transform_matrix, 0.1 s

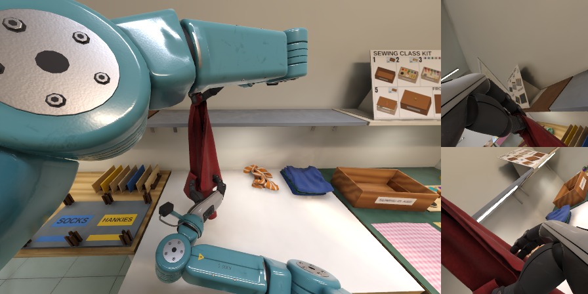R 547 53 1044, 96 29 0, 29 -96 0, 59, tips 15 10 125, 21 84 125, 4 84 125. L 573 61 1302, 31 56 -77, -37 -67 -64, 0, tips 18 -44 125, 22 -53 126, 4 -44 124. Base. Head 0 28. Camera 169 0 1367, 89 0 -46, 0 -100 0
right matrix: 0.004 0.290 0.957 0.547 -0.004 -0.957 0.290 0.053 1.000 -0.005 -0.003 1.044; gripper: 0.059; thumb: 0.015 0.010 0.125; index: 0.021 0.084 0.125; middle: 0.004 0.084 0.125
left matrix: 0.873 -0.374 0.313 0.573 -0.488 -0.669 0.560 0.061 0.000 -0.642 -0.767 1.302; gripper: 0.000; thumb: 0.018 -0.044 0.125; index: 0.022 -0.053 0.126; middle: 0.004 -0.044 0.124
base: 0.000 0.000 0.000
head: -0.001 0.480

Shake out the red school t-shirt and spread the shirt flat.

right thumb: 0.015 0.009 0.125
left matrix: 0.873 -0.374 0.313 0.573 -0.488 -0.670 0.560 0.061 0.000 -0.642 -0.767 1.302; thumb: 0.019 -0.074 0.109; index: 0.019 -0.030 0.115; middle: 0.005 -0.036 0.119
